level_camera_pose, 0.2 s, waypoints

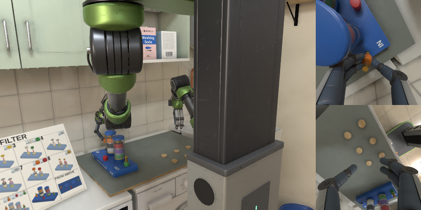R 94 356 1185, 0 100 0, 14 0 -99, 52, tips 0 -35 145, 12 34 147, -12 34 146. L -301 435 1216, 0 100 0, -99 0 12, 12, tips 0 13 144, 12 -16 146, -12 -15 147. Base. Camera 546, -1 21 98, 100 3 0
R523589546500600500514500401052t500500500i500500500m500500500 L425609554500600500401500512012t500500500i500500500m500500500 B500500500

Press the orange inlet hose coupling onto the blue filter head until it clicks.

R523589546500600500514500401053i500501500 L424615554507600501400507505000t500470482i500527486m500529485
